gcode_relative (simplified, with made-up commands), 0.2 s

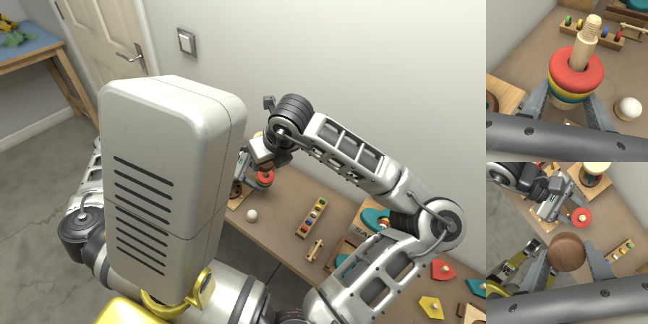R 367 -44 268, 25 21 -94, 77 -64 6, 48. L 451 -18 65, 14 -79 -60, -99 -6 -16, 48. Base. Camera -24 -142 736, 60 24 -77, 41 -91 3

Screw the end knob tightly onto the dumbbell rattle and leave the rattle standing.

T1 G91 G1 X26.8 Y27.7 Z-4.1 A-4.2 B1.8 C5.7 S30.5
T2 G91 G1 X-0.2 Y25.7 Z2.6 A1.0 B-0.8 C-5.9 S30.3
